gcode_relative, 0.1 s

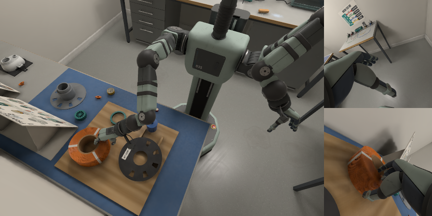R 663 -267 876, 20 -28 -94, 56 -76 34, 43, tips 13 1 104, 12 77 105, 5 36 62, -8 34 56. L 330 379 1041, 25 16 -96, 54 -84 0, 81, tips 13 10 103, 18 -89 104, 3 -89 105, -11 -90 102. Base. Camera 838 105 1631, -52 -25 -82, -47 88 2

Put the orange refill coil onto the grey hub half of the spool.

T1 G91 G1 X0.0 Y-0.5 Z-0.5 A0.0 B0.0 C0.0 S41.1
T1 M100 (thumb) -0.6 2.8 0.0
T1 M100 (index) 0.0 -2.1 0.0
